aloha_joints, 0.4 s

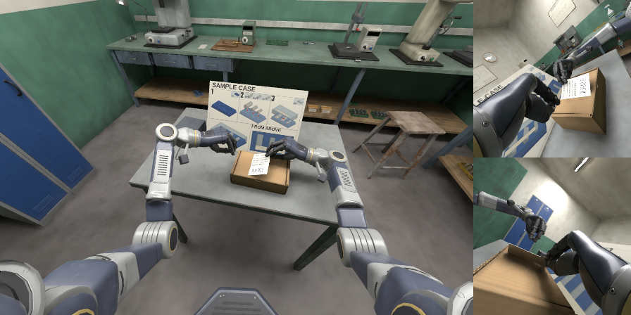R joints 24 44 -23 42 112 -85 -92, 599 -109 102, 17 83 -52, 19 49 85, 0, tips 16 41 124, 23 49 125, 6 50 125, -10 43 56, -22 42 51. L joints 3 41 2 70 67 -86 -67, 584 35 128, 16 -55 -82, -24 79 -57, 0, tips 10 -44 118, 23 -44 124, 5 -50 127, -10 -42 58, -21 -40 53. Torso joints 552. Base. Camera 114 2 593, 68 2 -73, 3 -100 0
[0.046, 0.711, 0.040, 1.213, 1.173, -1.495, -1.172, 0.00, 0.010, -0.044, 0.118, 0.023, -0.044, 0.124, 0.005, -0.050, 0.127, -0.010, -0.042, 0.058, -0.021, -0.040, 0.053, 0.427, 0.772, -0.403, 0.740, 1.953, -1.482, -1.608, 0.00, 0.016, 0.041, 0.124, 0.023, 0.049, 0.125, 0.006, 0.050, 0.125, -0.010, 0.043, 0.056, -0.022, 0.042, 0.051, 0.552, 0.000, 0.000, 0.000]

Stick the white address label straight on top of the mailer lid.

[0.046, 0.711, 0.041, 1.214, 1.173, -1.495, -1.172, 0.00, 0.013, -0.058, 0.112, 0.022, -0.040, 0.121, 0.002, -0.042, 0.121, -0.011, -0.043, 0.055, -0.021, -0.041, 0.051, 0.467, 0.814, -0.507, 0.781, 1.873, -1.456, -1.572, 0.00, 0.022, 0.083, 0.097, 0.017, 0.027, 0.113, 0.004, 0.029, 0.111, -0.011, 0.042, 0.056, -0.021, 0.042, 0.051, 0.552, 0.000, 0.000, 0.000]
